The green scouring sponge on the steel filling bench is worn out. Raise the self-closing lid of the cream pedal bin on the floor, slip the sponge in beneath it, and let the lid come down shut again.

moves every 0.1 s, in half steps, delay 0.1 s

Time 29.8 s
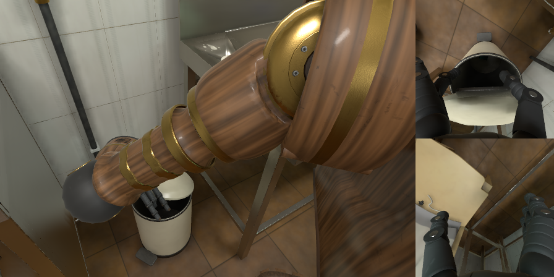C544 R737637411500600500403500524126t500425645i523574647m500574647r477574647e697582336 L459696375497600495418501558069t500536646i523400631m500449647r477400631e468589309

L486578477491500509500t500492498
L493568482t500496498
L497554486t500500498
L497540492500500502500t500504499
L498530494t500507500
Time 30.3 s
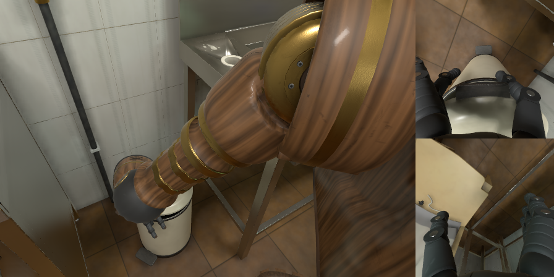C544 R737637411500600500403500524126t500425645i523574647m500574647r477574647e697582336 L455717368491599486418501558062t500529645i523399631m500449647r477399631e482601317

L500520496t500509501
L498514498t500509502
L500510500t500504502
L500508500t500499502
L498508500t500495500
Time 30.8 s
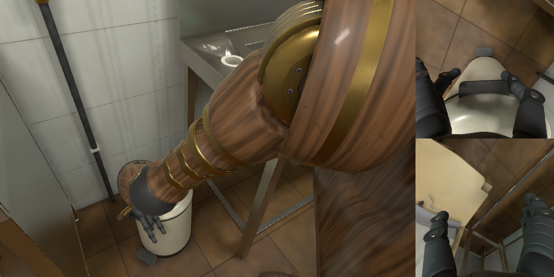C544 R737637411500600500403500524126t500425645i523574647m500574647r477574647e697582336 L455723367490599486418500558072t500539646i523399631m500449647r477399631e486604321

L498508500t500494499
L500506500
L500506500t500496499
L500506500t500497499
L500506500
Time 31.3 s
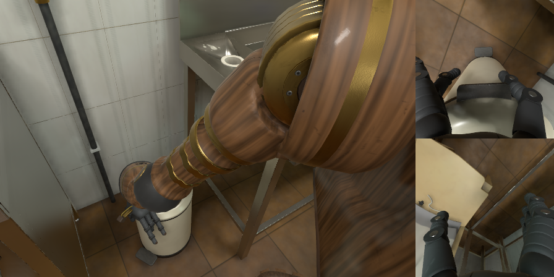C544 R737637411500600500403500524126t500425645i523574647m500574647r477574647e697582336 L455725367490599486418500558067t500534646i523399631m500449647r477399631e488604324

L500504500
hold
hold
L489496485t500507500i500497497m500509500r500497497
L478490472t500520500m500501500
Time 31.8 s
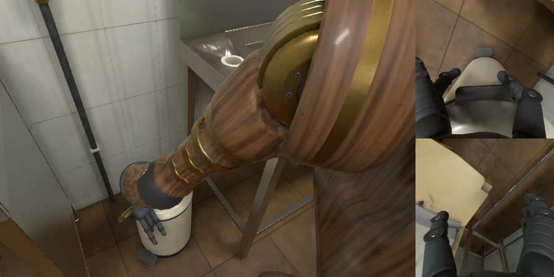C544 R737637411500600500403500524126t500425645i523574647m500574647r477574647e697582336 L455726367490599486418500558065t500532645i523399631m500449647r477399631e489605325

L478466474496500502500t500526500m500491500
L487442483494500504500t500530500m500479500
L493426488494500504500t500529500m500476500
L500412496494500504500m500482499
L504404504494500502500
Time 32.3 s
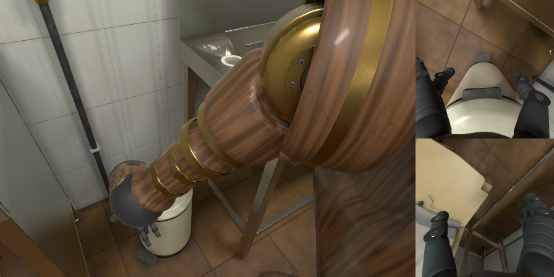C544 R737637411500600500403500524126t500425645i523574647m500574647r477574647e696582336 L451715362487598483418500558110t500562646i523399631m500435647r477399631e478599312

L508408505492500503500t500507498
R502500496 L508420505494500502500
L504440502496500502500t500502499
R498498500 L500462500
R496500504
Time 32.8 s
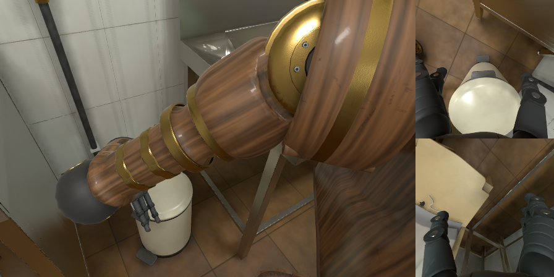C544 R738637410500600500403500524126t500425645i523574647m500574647r477574647e697583335 L453692363483596478419499559126t500575645i523399631m500426646r477399631e464585307

hold
R500498502 L500500500
L500498502
hold
L500500500
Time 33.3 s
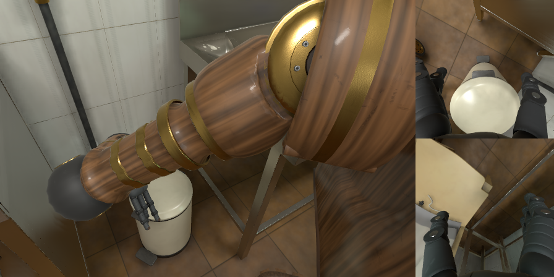C544 R738637411500600500403500524126t500425645i523574647m500574647r477574647e696582336 L452690363484596478419500558126t500576645i523399631m500426646r477399631e463583307

hold
L500500496
R500496496 L500498496
R504500498 L502498502500500500500
R506500500 L504500506
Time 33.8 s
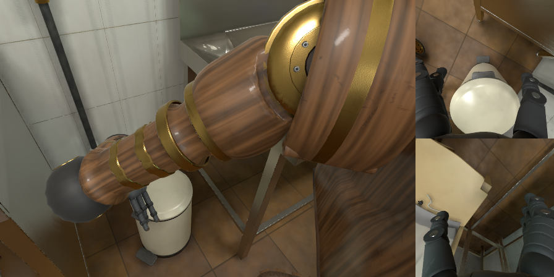C544 R737637411500600500403500524126t500425645i523574647m500574647r477574647e696583336 L452691362484596478418500558126t500576645i523399631m500426646r477399631e463583306

L502500506
hold
hold
L498500498
hold
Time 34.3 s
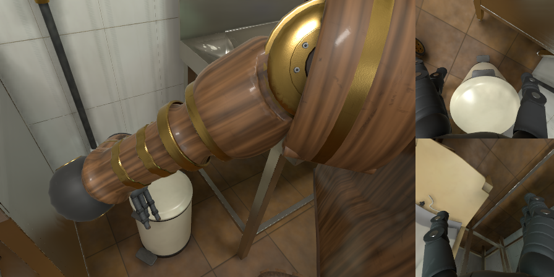C544 R738637410500600500403500524126t500425645i523574647m500574647r477574647e697582335 L453690363484596478419500558126t500576645i523399631m500426646r477399631e463583307

L500500498
hold
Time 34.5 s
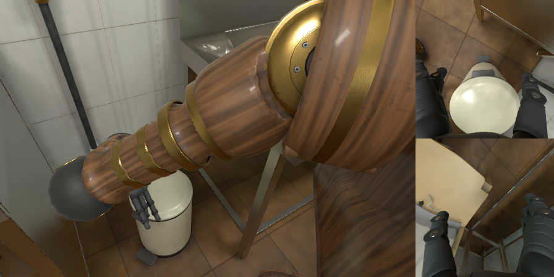C544 R738637411500600500403500524126t500425645i523574647m500574647r477574647e696582336 L452691363484596477418500558126t500576645i523399631m500426646r477399631e463583307

L500498498
hold
hold
hold
R500500496
hold
L500500500
hold
R500498500
hold
hold
R500500500
done
